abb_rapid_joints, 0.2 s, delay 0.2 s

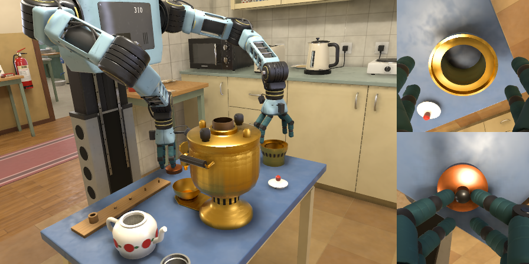R joints 70 -7 -130 104 -122 62 -4, 187 43 32, 0 0 -100, 65 -76 0, 16, tips 19 -16 130, 19 16 130, -19 16 130, -19 -16 130. L joints 67 59 -94 94 -105 67 99, 457 306 103, 0 1 -100, 50 87 0, 104, tips 19 60 131, 19 -60 131, -19 -60 131, -19 60 131. Torso joints 731. Base. Camera 910 -620 476, -62 72 -33, 77 64 -6
T_ROB_R: MoveAbsJ [70.0,-6.5,-129.9,103.9,-122.5,61.9,-4.1], vmax, fine, tool0;
T_ROB_R: g_MoveTo 16.5;
T_ROB_R: Set_thumb [18.5,-16.4,130.1];
T_ROB_R: Set_index [18.6,16.2,129.7];
T_ROB_R: Set_middle [-18.6,15.9,129.7];
T_ROB_R: Set_ring [-18.6,-16.3,129.7];
T_ROB_L: MoveAbsJ [66.7,58.6,-94.4,93.8,-105.0,67.1,99.1], vmax, fine, tool0;
T_ROB_L: g_MoveTo 104.3;
T_ROB_L: Set_thumb [19.0,60.4,130.8];
T_ROB_L: Set_index [18.6,-60.1,131.2];
T_ROB_L: Set_middle [-18.6,-60.3,131.1];
T_ROB_L: Set_ring [-18.6,59.7,131.2];
Set_torso [731.2];
Set_base [0.0,0.0,0.0];

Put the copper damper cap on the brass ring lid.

T_ROB_R: g_MoveTo 1.6;
T_ROB_R: Set_thumb [18.5,-7.6,128.4];
T_ROB_R: Set_index [18.6,5.5,127.5];
T_ROB_R: Set_middle [-18.6,5.3,127.4];
T_ROB_R: Set_ring [-18.6,-5.7,127.4];
T_ROB_L: g_MoveTo 104.5;
T_ROB_L: Set_thumb [19.0,60.6,130.8];
T_ROB_L: Set_index [18.6,-60.2,130.7];
T_ROB_L: Set_middle [-18.6,-60.1,130.5];
T_ROB_L: Set_ring [-18.6,60.7,130.6];
Set_base [0.0,0.1,0.0];
